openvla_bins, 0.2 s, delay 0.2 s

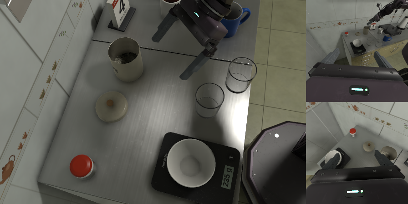R 41 -104 634, -58 65 50, -50 -76 41, 110. L 396 255 296, -68 -32 66, 63 -72 30, 110. Camera 813, -7 -41 -91

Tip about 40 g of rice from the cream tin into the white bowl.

117 117 156 131 142 154 255 128 128 128 128 128 128 255
